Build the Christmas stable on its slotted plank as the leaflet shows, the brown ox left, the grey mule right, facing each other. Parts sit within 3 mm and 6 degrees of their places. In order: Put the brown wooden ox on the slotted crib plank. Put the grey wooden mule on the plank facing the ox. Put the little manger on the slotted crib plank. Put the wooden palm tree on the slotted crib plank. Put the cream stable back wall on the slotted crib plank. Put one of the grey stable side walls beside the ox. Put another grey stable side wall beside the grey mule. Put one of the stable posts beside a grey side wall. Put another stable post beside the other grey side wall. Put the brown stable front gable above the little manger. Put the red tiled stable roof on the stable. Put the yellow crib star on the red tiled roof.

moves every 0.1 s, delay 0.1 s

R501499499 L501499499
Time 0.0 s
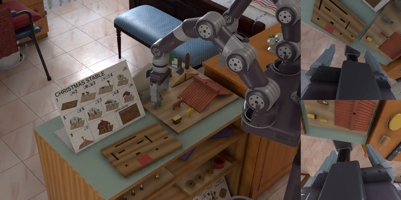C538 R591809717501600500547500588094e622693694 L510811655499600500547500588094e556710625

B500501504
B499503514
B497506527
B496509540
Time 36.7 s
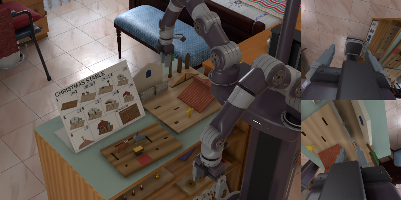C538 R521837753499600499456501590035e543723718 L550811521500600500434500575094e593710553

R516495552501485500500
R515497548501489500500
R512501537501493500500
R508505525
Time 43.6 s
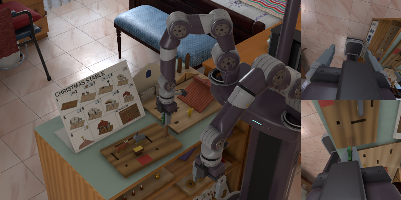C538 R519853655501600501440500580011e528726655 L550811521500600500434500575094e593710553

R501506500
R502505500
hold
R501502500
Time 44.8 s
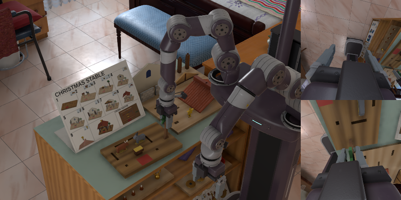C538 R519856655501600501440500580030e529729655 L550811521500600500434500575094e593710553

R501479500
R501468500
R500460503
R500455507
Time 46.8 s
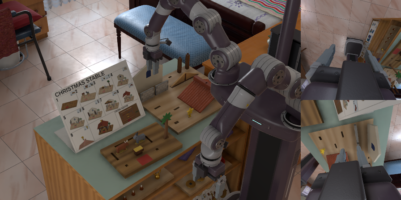C538 R503831729501600499437501578036e532715700 L550811521500600500434500575094e593710553

R490503552
R490505549501499500500
R492507541
R495508529
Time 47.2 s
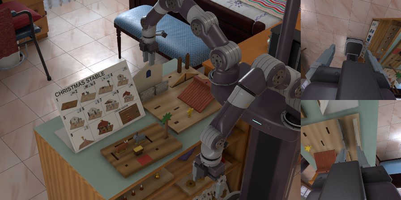C538 R498833749501600499436501577036e532726711 L550811521500600500434500575094e593710553

R498508516
R500504507
hold
hold
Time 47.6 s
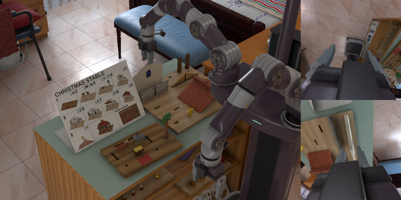C538 R497836755500600499436501577036e531733715 L550811521500600500434500575094e593710553

hold
R502507500
R502515501
R502523501
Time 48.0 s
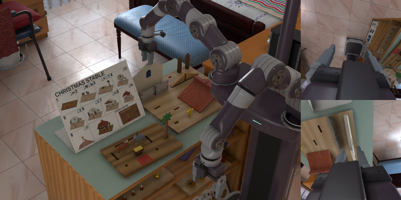C538 R497838755500600499436501577036e531734715 L550811521500600500434500575094e593710553

R501527500
R501528500501500501500
R501527500
R501521500
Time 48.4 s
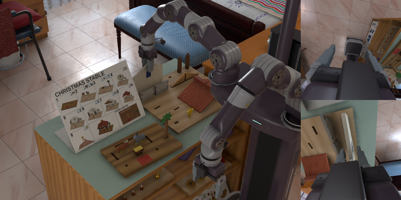C538 R497849756500600500436500577036e529742717 L550811521500600500434500575094e593710553

R502514499
hold
R501501500
hold
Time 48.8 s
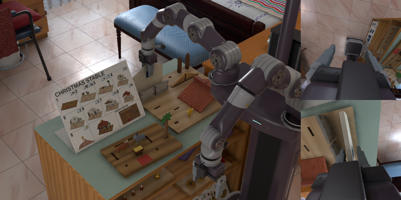C538 R497855756500600500436500577036e529747718 L550811521500600500434500575094e593710553

R501499499500500500464
hold
hold
hold
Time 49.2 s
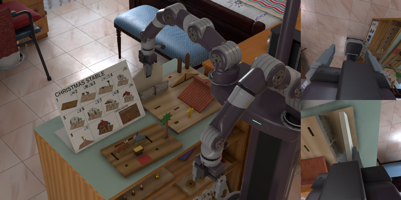C538 R497855755500600500436500577014e529747718 L550811521500600500434500575094e593710553

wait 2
R501493500
R501486500
R501476500
R502469500
R502458499
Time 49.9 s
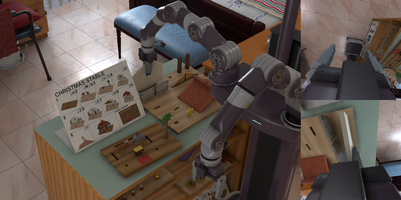C538 R497850756500600500436500577014e529743717 L550811521500600500434500575094e593710553

R504450496
R508451487
R514459476
R521474464
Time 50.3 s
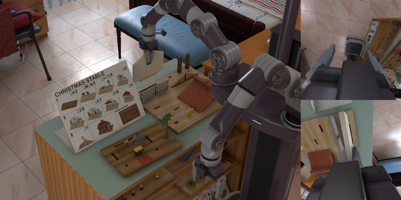C538 R499832753499600500436499577014e533728713 L550811521500600500434500575094e593710553

R526489455
R528500451499501499500
R528504451
R528506451
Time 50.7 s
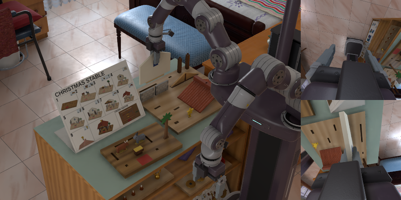C538 R508826736499600501436499577014e538714703 L550811521500600500434500575094e593710553

R527507450
R525508449499501500500
R520508447
R513508446e488495480 Le500500501
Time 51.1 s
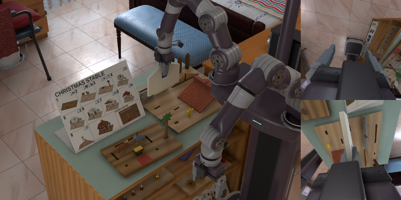C538 R518829716500600501437499578014e539708695 L550811521500600500434500575094e593710553

R506509445
R496509445
R487509447500501500500
R477508450
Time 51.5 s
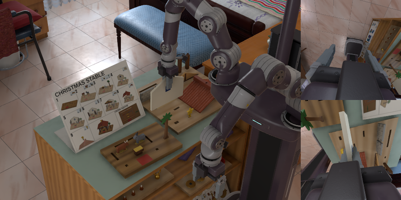C538 R520833693500600501438499578014e533707685 L550811521500600499434500575094e593710553

R470508453
R465509457
R461509462499501501500
R457507465
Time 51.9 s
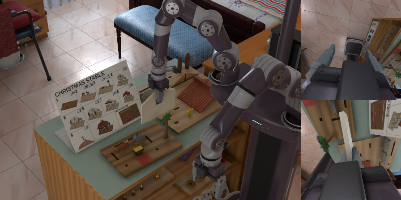C538 R508837674501600502438499579014e524711670 L550811521500600500434500575094e593710553

R456506467
R455506467
R455506468
R458508470499501501500
